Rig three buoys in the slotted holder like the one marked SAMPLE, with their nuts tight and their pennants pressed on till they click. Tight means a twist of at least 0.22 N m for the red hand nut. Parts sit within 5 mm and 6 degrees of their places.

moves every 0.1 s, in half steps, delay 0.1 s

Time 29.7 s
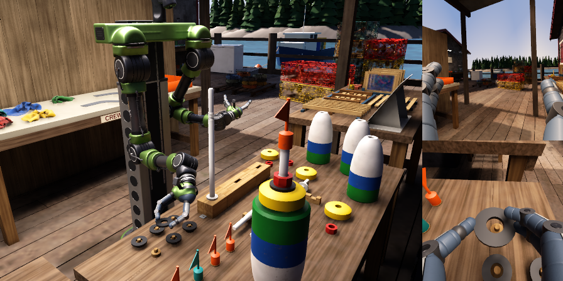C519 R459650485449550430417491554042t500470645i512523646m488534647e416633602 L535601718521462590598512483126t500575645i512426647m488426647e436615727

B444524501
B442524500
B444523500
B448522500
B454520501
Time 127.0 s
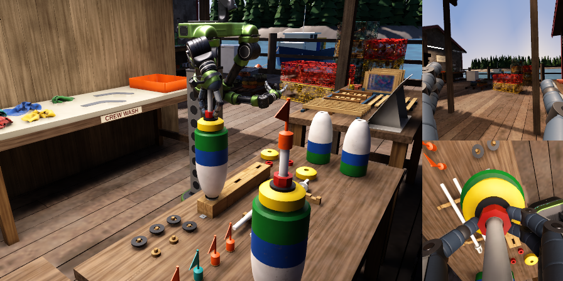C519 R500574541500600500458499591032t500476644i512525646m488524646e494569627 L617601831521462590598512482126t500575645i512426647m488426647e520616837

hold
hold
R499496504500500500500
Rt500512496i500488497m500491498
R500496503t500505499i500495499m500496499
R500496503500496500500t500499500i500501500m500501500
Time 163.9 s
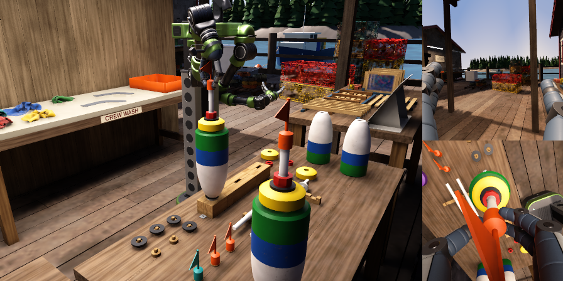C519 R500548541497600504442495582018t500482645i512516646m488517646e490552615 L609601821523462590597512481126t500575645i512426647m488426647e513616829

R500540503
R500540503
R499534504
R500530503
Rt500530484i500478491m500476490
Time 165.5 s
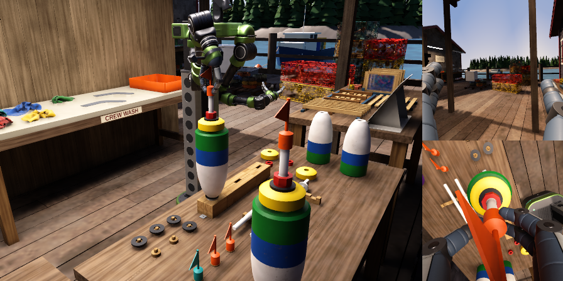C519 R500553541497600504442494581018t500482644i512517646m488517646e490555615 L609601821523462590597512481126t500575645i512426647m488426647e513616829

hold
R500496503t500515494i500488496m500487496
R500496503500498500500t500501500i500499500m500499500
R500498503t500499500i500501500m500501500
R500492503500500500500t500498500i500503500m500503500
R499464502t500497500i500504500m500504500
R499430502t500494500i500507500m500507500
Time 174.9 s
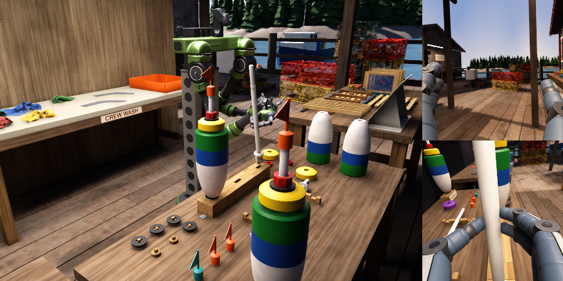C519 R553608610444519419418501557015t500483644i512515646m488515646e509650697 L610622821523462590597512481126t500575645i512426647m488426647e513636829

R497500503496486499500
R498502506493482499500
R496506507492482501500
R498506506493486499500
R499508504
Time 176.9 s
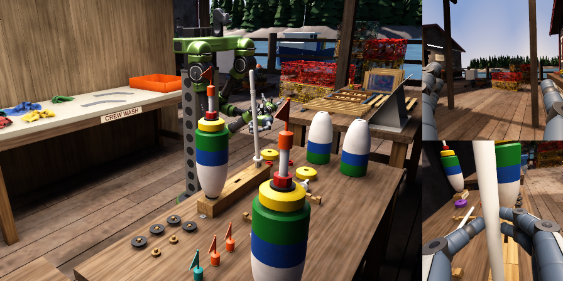C519 R552615610455515412411504545015t500483644i512515646m488515646e497653702 L609622821523462590597512481126t500575645i512426647m488426647e513636829

R499510502
R500508503
hold
hold
hold
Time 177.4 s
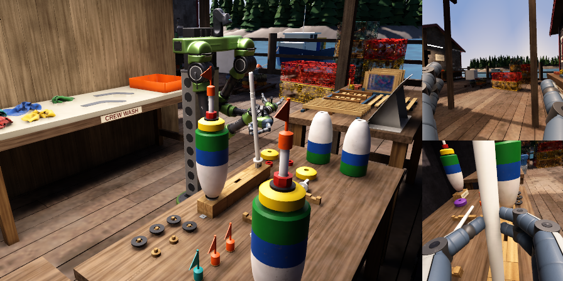C519 R552616610455515412411504545015t500483644i512515646m488515646e496653703 L609622821523462590597512481126t500575645i512426647m488426647e513636829

R508504512495500503500
R517510523489500509500
R522516532484500513500
R524516534483500514500
R521520531483500514500
R517522526485500511500
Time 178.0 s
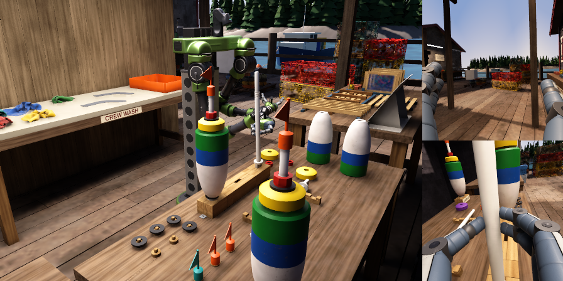C519 R557619615455503411411502545015t500483644i512515646m488515646e494653705 L609622821523462590597512481126t500575645i512426647m488426647e513636829

R510526516
R505528507t500518493i500481491m500483492
R500520503499498502500t500506498i500493498m500494498
R499510502t500499500i500501500m500501500
R497502500500498500500t500498500i500502500m500502500
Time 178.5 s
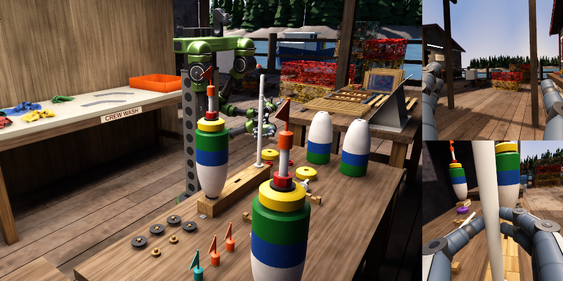C519 R559624618455496411411500545016t500482644i512515646m488515646e491653706 L610622821523462590597512481126t500575645i512426647m488426647e513636829

Rt500498500i500504500m500503500
Rt500497500i500504500m500504500
Rt500494500i500507500m500507500
hold
Rt500497501
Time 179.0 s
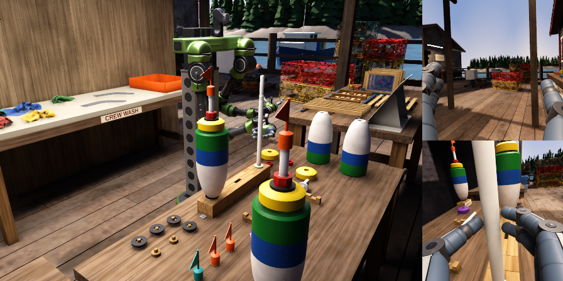C519 R558624618456496410410500544028t500477645i512521647m488521646e491653706 L609622821523462590597512481126t500575645i512426647m488426647e513636829

hold
R507500517
R520500544
R511508567504498495500
R478518574513492488500
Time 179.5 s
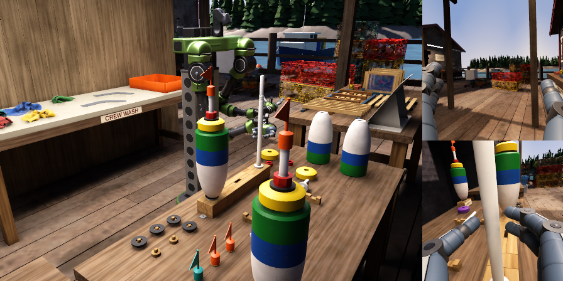C519 R561625623456496410410500544033t500475646i512524647m488524646e491653707 L609622821523462590597512481126t500575645i512426647m488426647e513636829

R432532557525490477500t500495500i500505500m500505500
R393542526536490468500
R377546486540492463500
R384546450540498463500
R407542425537502463500
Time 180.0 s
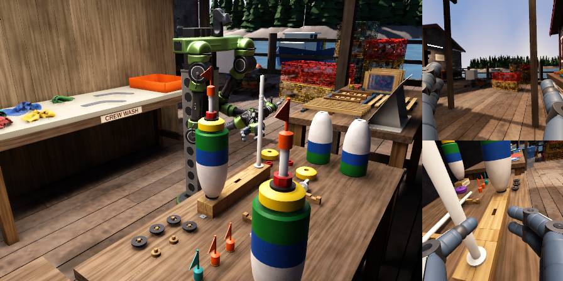C519 R542634629465526410408510539042t500470646i512529647m488529646e469652715 L609621821522462590597512481126t500575645i512426647m488426647e513636829

R432538407533504462500
R458534392532504459500
R483530376535502456500
R506526365538496453500
R525524355539492452500
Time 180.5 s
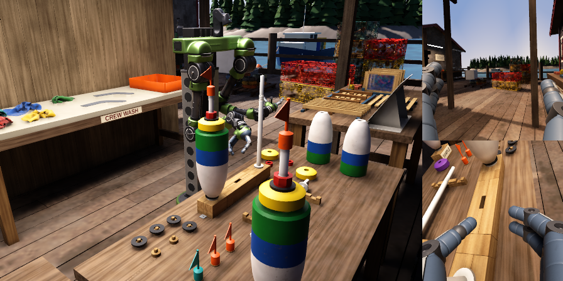C519 R531643606477559423415526546042t500470646i512529647m488529646e482653714 L609622821523462590597512481126t500575645i512426647m488426647e513636829

R546522358538488453500
R568520363537488460500
R584520372536486465500
R596520380536488468500
R601520386536488470500
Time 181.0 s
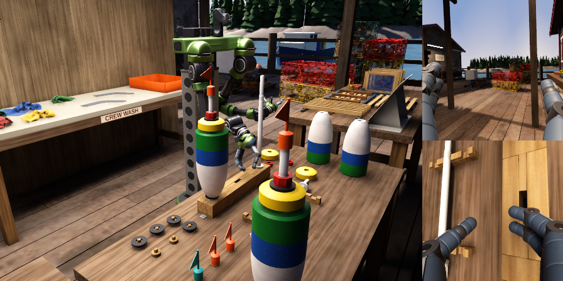C519 R545649576505582443422539549042t500470646i512529647m488529646e498649683 L609621821523462590597512481126t500575645i512426647m488426647e513636829

R604520392535488472500
R599520401534490473500
R589518413531492476500
R573514431524494481500
R557508449519494487500
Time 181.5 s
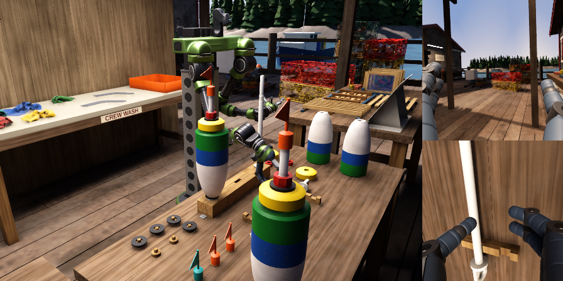C519 R566655554527591468427541554042t500470646i512529647m488529646e508635656 L609621821523462590597512481126t500575645i512426647m488426647e513635829

R539504467512496492500
R522500484507498495500
hold
hold
hold
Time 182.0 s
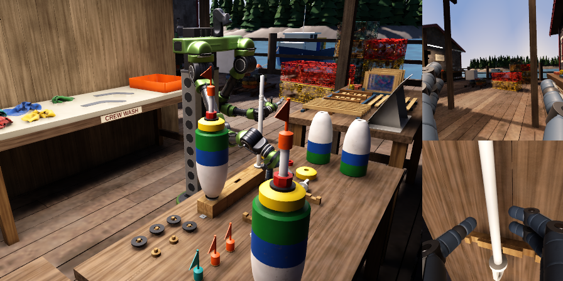C519 R573656548532591476428540556042t500470646i512529647m488529646e510629650 L609621821523462590597512481126t500575645i512426647m488426647e513635829

hold
hold
R502498501
hold
R502498501
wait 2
R507518495
R513538491t500504500i500496500m500496500
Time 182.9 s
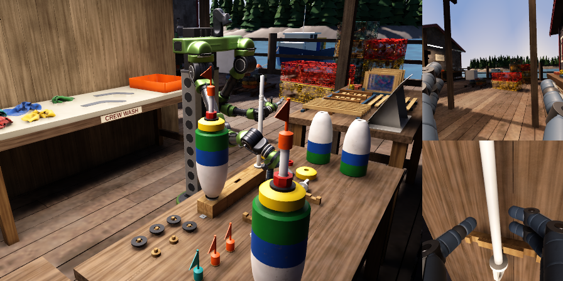C519 R573656548532591475428540556042t500470646i512529647m488529646e510629650 L609621821523462590597512481126t500575645i512426647m488426647e513635829

R520554486t500505500i500495500
R522556484t500505500i500495500m500496500
R519550487t500505500i500495500m500496500
R513540491t500505500i500495500m500496500
R507522495t500505500i500495500m500496500
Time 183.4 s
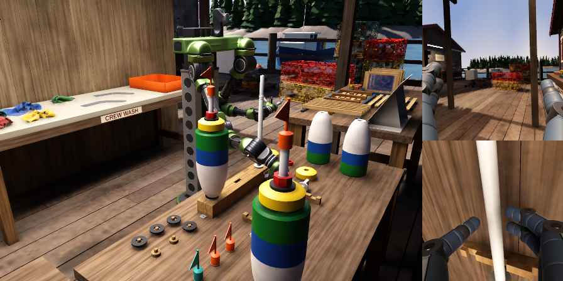C519 R578668545532592476428540556031t500476646i512523647m488524646e513626647 L609621821523462590597512481126t500575645i512426647m488426647e513635829

R503508500t500505500i500495500m500496500
Rt500505500i500495500m500496500
Rt500505500i500495500m500496500
Rt500505500i500500499m500496500
Rt500501500i500501500m500496501
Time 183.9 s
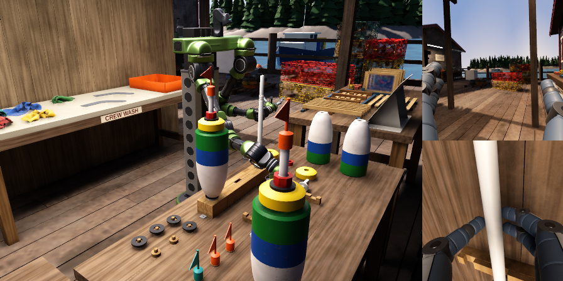C519 R578670544532591475428540556019t500483646i512518647m488519646e513625647 L609621821523462590597512481126t500575645i512426647m488426647e513635829

Rt500506498i500494498m500496499
R499498502500498500500t500517492i500484495m500488495
Rt500526486i500477491m500480491
R500492500500500500500t500527485i500476490m500479490
R502468501m500478491
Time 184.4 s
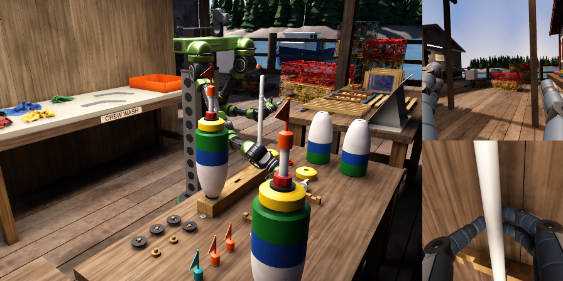C519 R578670544532592476427540556014t500486644i512517646m488518646e513625647 L609621821523462590597512481126t500575645i512426647m488426647e513635829

R500440503m500478490
R491422508493500502500i500475489
R478420513485498505500t500524487
R459418520470494511500
R444412525460492516500
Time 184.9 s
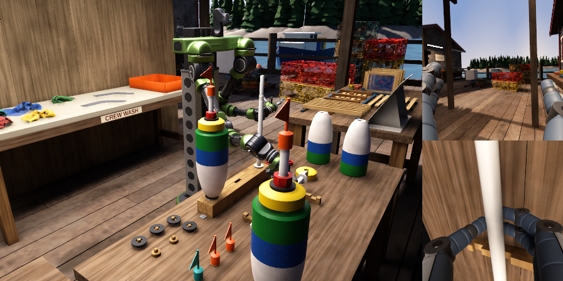C519 R576657545530591471426542553014t500487644i512518646m488517646e511629650 L609621821523462590597512481126t500575645i512426647m488426647e513635829

R429404534449492519500
R421396540442492524500
R415392546438494526500
R413390549438496529500
R411392550437498530500
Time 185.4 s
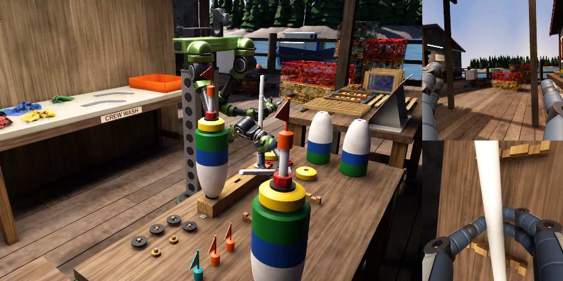C519 R559635552519575437416546529013t500487644i512517646m488517646e504641665 L609621821523462590597512481126t500575645i512426647m488426647e513635829

R410394552437500533500
R408400555436504534500
R408408558436506537500
R406430559443508541500
R411454558453508542500
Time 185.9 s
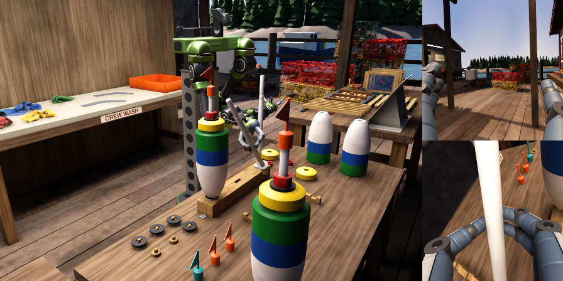C519 R539612563503539408406532511013t500487643i512517646m488517646e496649682 L609621821523462590597512481126t500575645i512426647m488426647e513636829

R421480551464508538500
R436496540475506532500t500523488
R461502524486504519500
hold
hold
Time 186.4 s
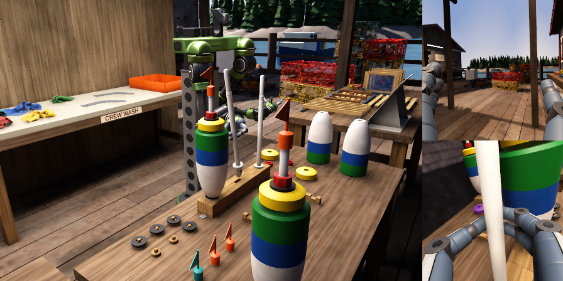C519 R524608572492516402401511510013t500487643i512517646m488517646e490652695 L609621821523462590597512481126t500575645i512426647m488426647e513636829

hold
hold
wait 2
R499500502
hold
hold
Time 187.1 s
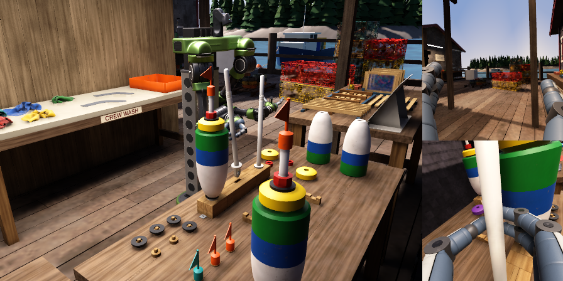C519 R524608572492516402401511510013t500487643i512517646m488517646e490652695 L609621821523462590597512481126t500575645i512426647m488426647e513636829

hold
R499498502499502502500t500522489m500478490
R501500498499506502500
R504502495499512502500
R505504497496514502500
R506506500496514502500
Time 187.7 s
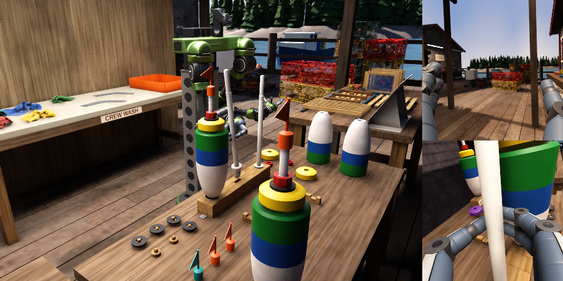C519 R524609571486515402402510516013t500487643i512517646m488517646e491652694 L609621821523462590597512481126t500575645i512426647m488426647e513636829

R503508503
R500508503
R499510502500502500500
R499510502
R500512503
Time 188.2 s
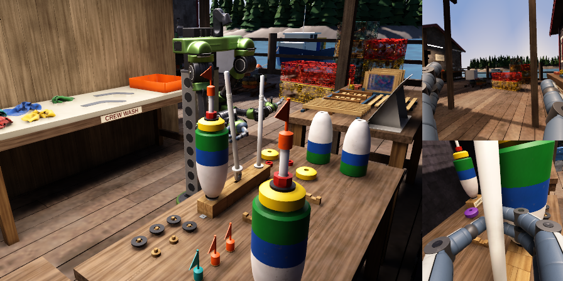C519 R524611571481514403402509520013t500487643i512517646m488517646e491653696 L609621821523462590597512481126t500575645i512426647m488426647e513636829

R500512503
R500512503
R499510502
R499508502
R497504500
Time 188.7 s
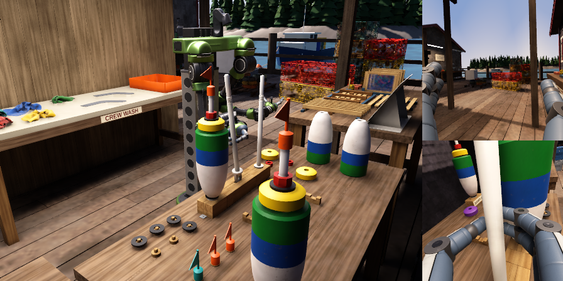C519 R524614572481514403402509520013t500487643i512517646m488517646e490653698 L609621821523462590597512481126t500575645i512426647m488426647e513636829

R497500497
R495498496
R494498495
R494500495
R495504496t500522490i500475488m500477489
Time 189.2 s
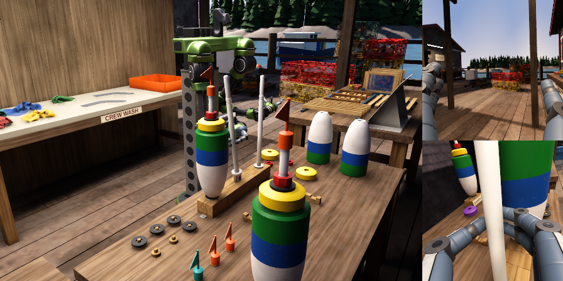C519 R524614570481514403402509520013t500487643i512517646m488517646e490653697 L609621821523462590597512481126t500575645i512426647m488426647e513636829

R497508500
R500510503
R502510504
R502506504
hold
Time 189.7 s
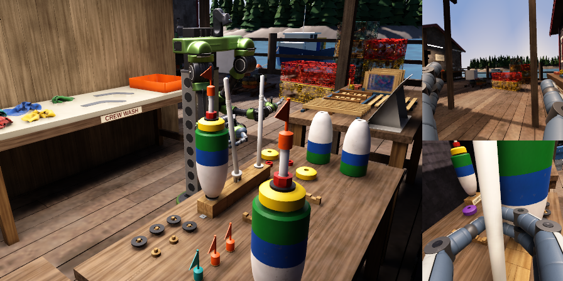C519 R524617570481514403402509520013t500486644i512516646m488516645e490653698 L609621821523462590597512481126t500575645i512426647m488426647e513636829

hold
hold
hold
R506504511495500506500
R516508522488500511500
R524514531484500513500
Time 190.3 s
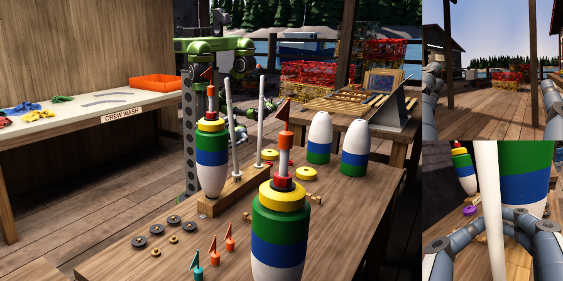C519 R525617572481511402402507520013t500486644i512516646m488516645e489653700 L609621821523462590597512481126t500575645i512426647m488426647e513636829

R525518535483500514500
R522520532484500513500
R519522527485500511500
R511524518
R503528508t500518492i500482492m500484493
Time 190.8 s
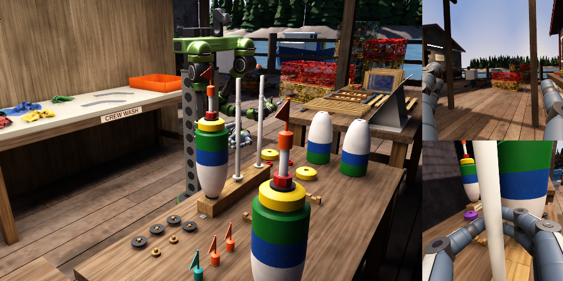C519 R529622578481498402402501519013t500486644i512516646m488516645e486654708 L609621821523462590597512481126t500575645i512426647m488426647e513636829

R500520503t500506498i500494498m500494498
R500510500500498500500t500499500i500501500m500501500
Rt500498500i500502500m500502500
Rt500497500i500503500m500503500
Rt500496500i500504500m500504500
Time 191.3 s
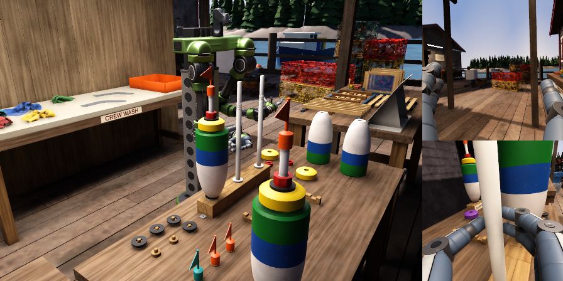C519 R530624579481497402402500519018t500483645i512518646m488519646e486654709 L609621821523462590597512481126t500575645i512426647m488426647e513636829

Rt500492500i500506500m500506500
Rt500493501m500504501
Ri500503500
R500498506m500501501
R505500528
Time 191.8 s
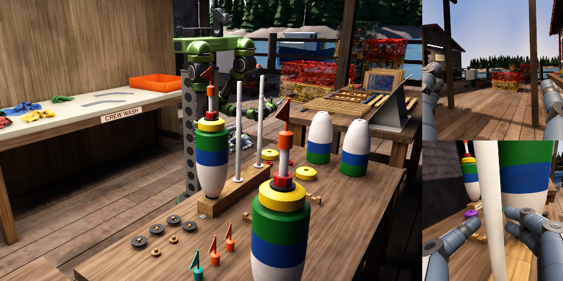C519 R530625579481497402402501519031t500476645i512524646m488524646e485654710 L609621821523462590597512481126t500575645i512426647m488426647e513636829

R508502552501500498500
R502512565510498495500
R495522564520498489500t500495500i500504500m500504500
R487540555535496480500t500487500i500513500m500512500
R484552549546496474500t500482500i500518500m500518500
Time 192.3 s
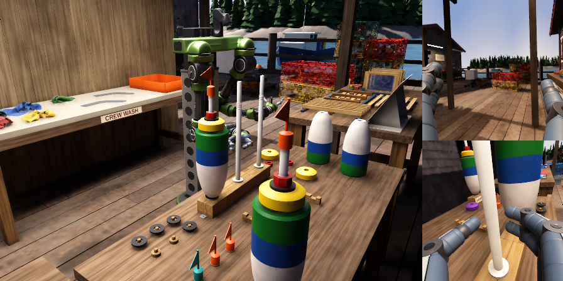C519 R530629591483510402402505517039t500471646i512527646m488527647e480653719 L609622821523462590597512481126t500575645i512426647m488426647e513636829

R484556547550496472500
R485552542546496474500i500509500
R487542536540498479500
R492532528531498482500
R496520517519500490500
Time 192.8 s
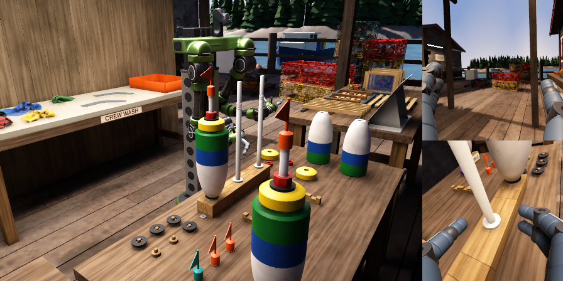C519 R527641600491544411403517518068t500457646i512542646m488542647e478652724 L609621821523462590597512481126t500575645i512426647m488426647e513636829

R496510507510500495500
R499502502
hold
hold
hold
hold
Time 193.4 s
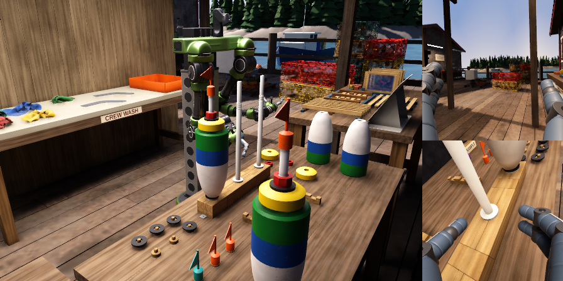C519 R527642601492548413404519519068t500457646i512542646m488542647e478652724 L609621821523462590597512481126t500575645i512426647m488426647e513636829

B498496500
B496488500
B493479500
B490471500
B486463501
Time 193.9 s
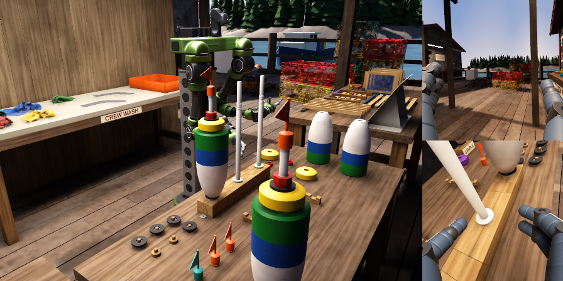C519 R520642597492548413404518519068t500457646i512542646m488542647e471652719 L603622817523462590597512481126t500575645i512426647m488426647e506636824

B484456501
B482450501
B480445500
B479441500
B478438501
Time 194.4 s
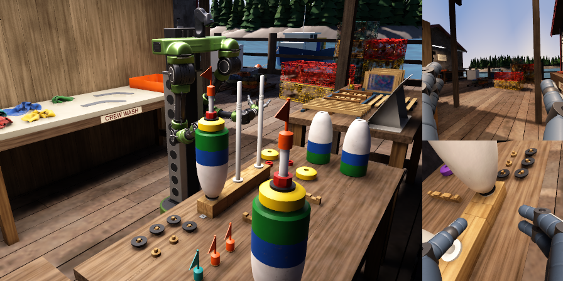C519 R494642582492548413404518519068t500457646i512542646m488542647e446652704 L577622802522462590597512481126t500575645i512426647m488426647e480636809

B477436501
B476435501
B476435501
B477436501
B478438500
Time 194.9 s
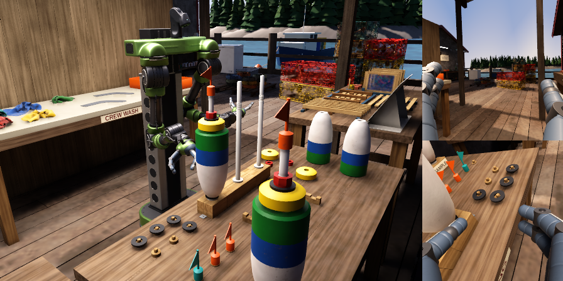C519 R463642562492548413404519519068t500457646i512542646m488542647e414652685 L544621783522462590597512481126t500575645i512426647m488426647e448636790

B479442500
B481447501
B483452501
B485458500
B487465500
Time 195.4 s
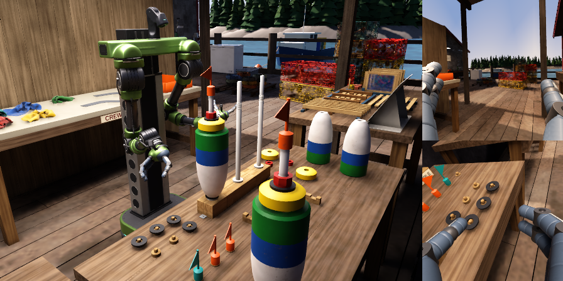C519 R437642546493548413404519518068t500457646i512542646m488542647e388652669 L518621767522462590598512481126t500575645i512426647m488426647e422636774

B490473500
B493481501
B496490500
hold
hold
